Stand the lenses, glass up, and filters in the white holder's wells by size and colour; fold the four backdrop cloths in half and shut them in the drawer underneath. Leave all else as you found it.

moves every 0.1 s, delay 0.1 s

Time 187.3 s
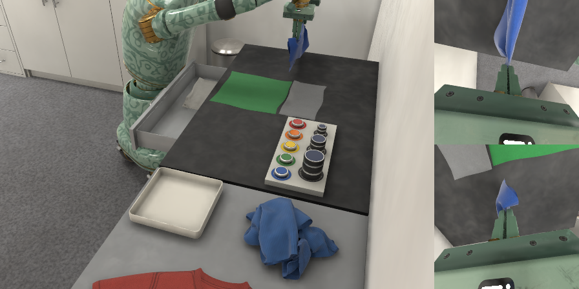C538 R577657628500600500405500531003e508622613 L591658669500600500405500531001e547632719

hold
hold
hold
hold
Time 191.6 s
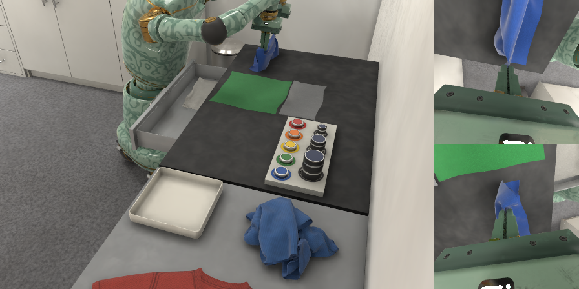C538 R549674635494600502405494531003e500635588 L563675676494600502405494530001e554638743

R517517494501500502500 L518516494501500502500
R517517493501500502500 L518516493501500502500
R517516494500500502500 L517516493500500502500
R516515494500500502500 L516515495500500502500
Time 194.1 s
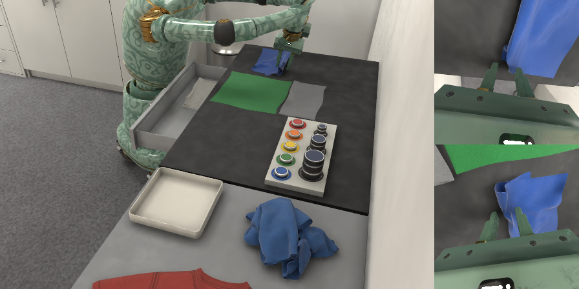C538 R567688629486599505406485531034e508641599 L581689670487599504406486530034e552647729

hold
R499495500499500499500 L499495500500500499500
R500490500499500498504 L499490500499500498503
R500484500499500497500 L499484501499500497500
R499480500499500496500 L499481501499500496503
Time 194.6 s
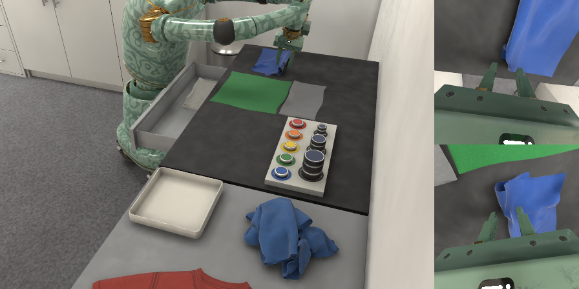C538 R567685629489599504406488531038e507638599 L581685670489599503405489531037e552645730

R496479501499500495500 L496479502499500496500
R492479503498500495503 L491480503498500496500e503492510
R483485505498499496500 L483486506499500496500
R474492507 L475492509499500498500
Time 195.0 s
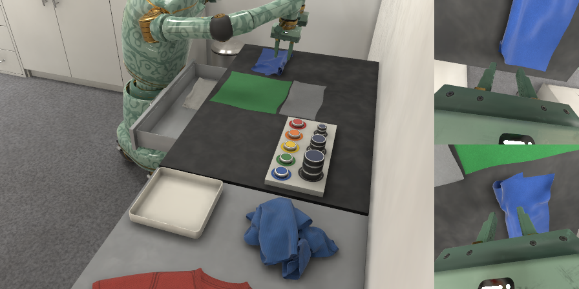C538 R565677630495600501405495531041e505635596 L578678671495600501405495531040e553642733

R468496507500500498500e487505479 L469496510499500499500
R466499509e486508479 L467499511500500499503
R467500509500500499500e488507483 L468501511500500499500
R469501508 L471501511500500499500
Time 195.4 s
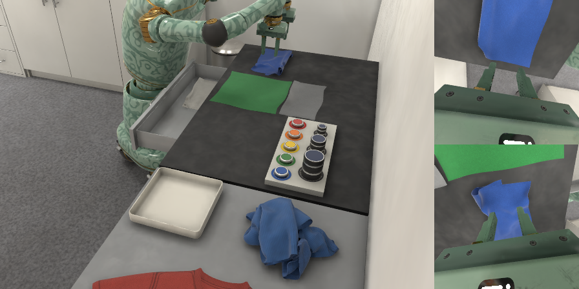C538 R550676634499600500405499531041e498637585 L564677676499600500405499531043e554640745

R473500507500500500500 L475500509
R478500506500500500503 L478500507500500500500
R484501504500500500500 L484500505
R489500503 L489500504
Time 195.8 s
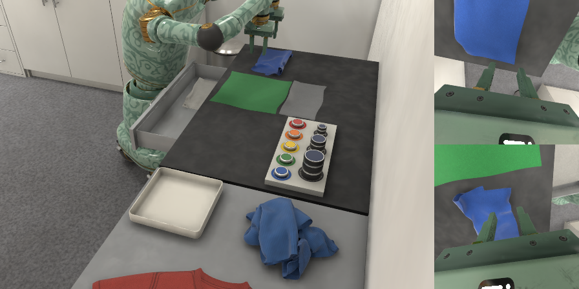C538 R540676636500600500405500531044e495638581 L555678679500600500405500530043e554638749

R493499501 L493500502
hold
hold
hold
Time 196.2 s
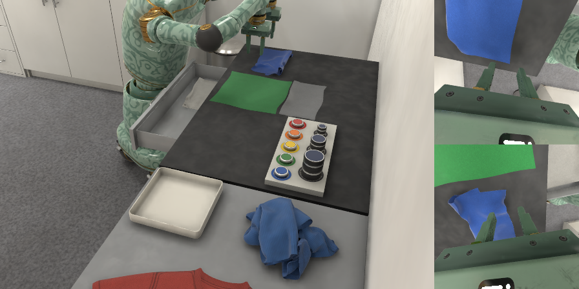C538 R539676636500600500405500531044e494638581 L553678679500600500405500531043e554638750

hold
hold
R503507493 L506507497
R506515486 L512515493
R508523483 L513522491500501500500
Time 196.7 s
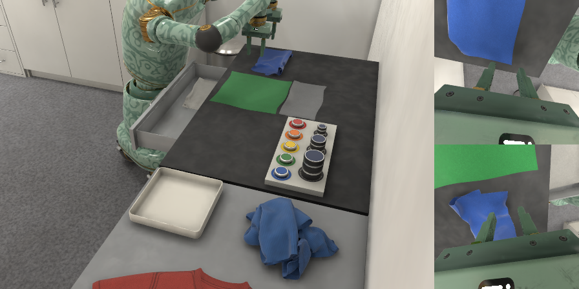C538 R540680633500600500405500531044e493640579 L556681678500600500405499531043e554641748

R507525484 L511525492499501499500e502526494
R504523490 L506523496e501524497
R501519497 L502518499e500516500
R499511500499501499500 L499510500e500509501
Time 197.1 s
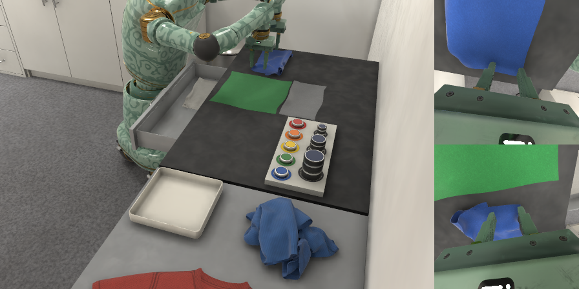C538 R543690628500600500405500531044e492646577 L559691676500600500405500531043e555650746

R499505501 L499505501
R499502500 L499503501
R499501500500500500497
R499501500500500500509 L499502500
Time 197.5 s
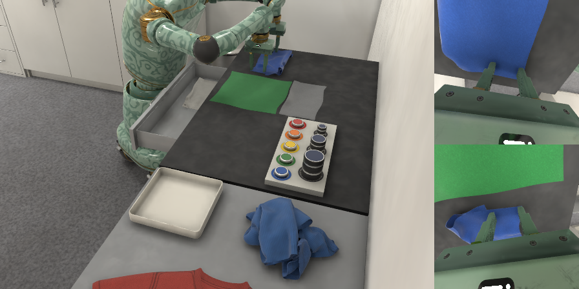C538 R542692628500600500405501531041e492647577 L559692676500600499405501531043e555651747

hold
hold
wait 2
R499501500500500500492 L499502500500500500490
L499502500500500500490
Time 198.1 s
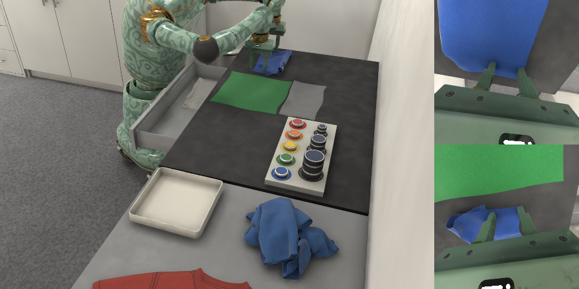C538 R542692628500600500405501531042e492647577 L559692676500600500405500531043e555651747

R500501500
L500501500500500500503
R500501500500500500495 L500501500500500500496
hold
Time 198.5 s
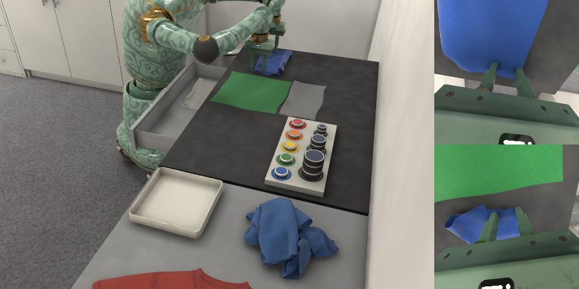C538 R542692629500600500405500531030e492647577 L559692676500600500405500531034e555651746

hold
hold
R500501500500500500492 L500502500500500500492
hold
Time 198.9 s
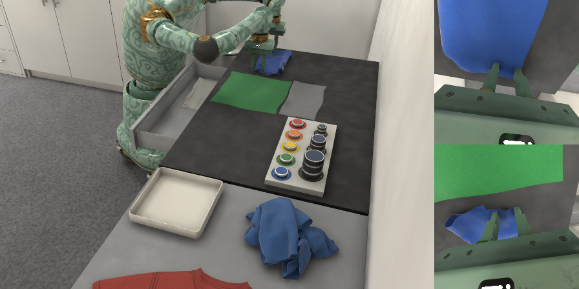C538 R542692629500600500405500531022e492647577 L559692676500600500405500532022e555651747

R500501500500500500503 L500501500500500500503
hold
R500501500500500500490 L500502501500500500490
R500501500500500500490 L500502501500500500490
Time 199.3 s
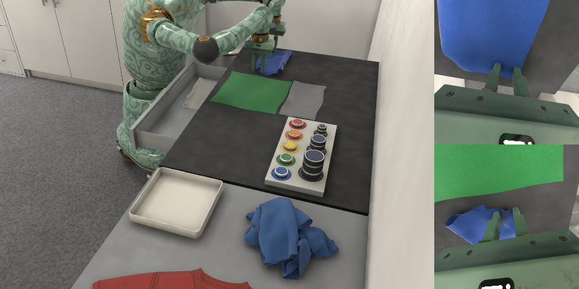C538 R542692629500600500405500531023e492647577 L559692676500600500405500532016e555651747

R500501500500500500494
R500501500500500500504 L500501500500499500504
R499501500500500500495 L500501500500499500496
hold
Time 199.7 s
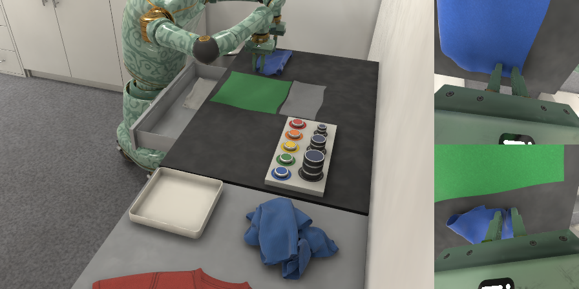C538 R542692628501600500405501531012e492647577 L559692676500600499405500531014e555651747

hold
hold
R500501500500500500494 L500502500500500500494
R500501500500500500494 L500502500500500500494
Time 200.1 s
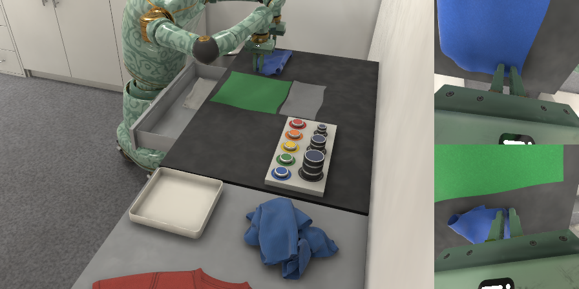C538 R542692628501600500405501531003e492647577 L559692676500600499405500531002e555651747

L499501500500500500495
hold
hold
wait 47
L499498500
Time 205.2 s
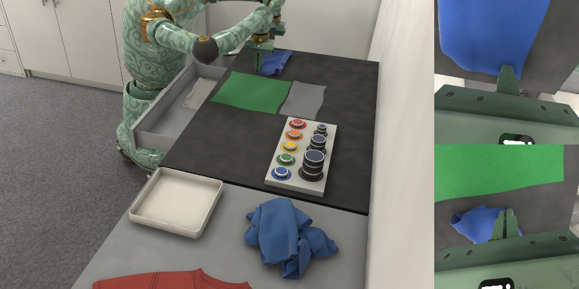C538 R542692628501600500405501531003e492647577 L559692676500600499405500531000e555651747

L499495500500500500526
L499495500
L498496500500500500540
L498498500500500500524
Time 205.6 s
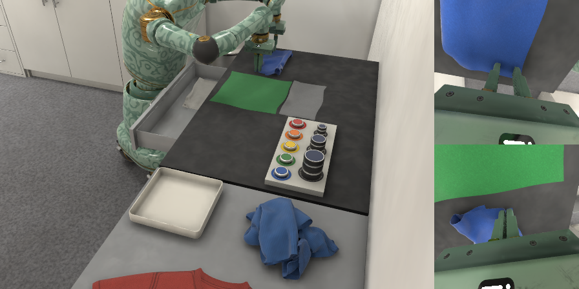C538 R542692628501600500405501531003e492647577 L559691676500600499405500531040e555650747

L498499500
L498501500
L499503500
L500504500
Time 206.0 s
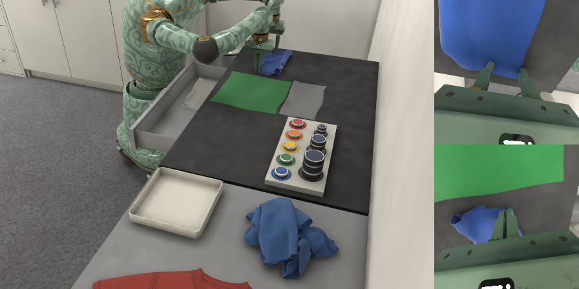C538 R542692628501600500405501531003e492647577 L558691676500600499405500531050e555650747

L500504500
L499504500
L499503500
hold
hold
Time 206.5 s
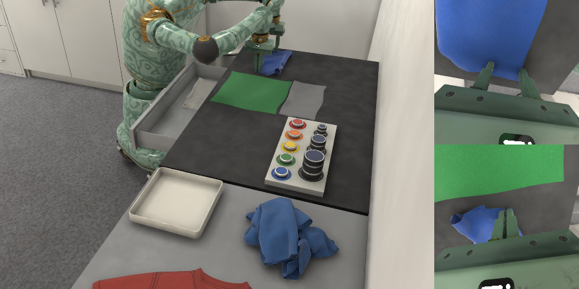C538 R542692628501600500405501531003e492647577 L558692675500600499405500531050e555651747

L499503500500500500490
L499503500500500500490
L499503500500500500490
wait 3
L500503500500500500503
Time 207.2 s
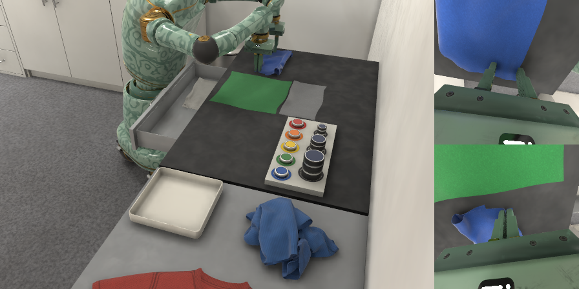C538 R542692628501600500405501531003e492647577 L558692675500600499405500531040e555651746

hold
L500503501500500500490
L500503501500500500490
hold
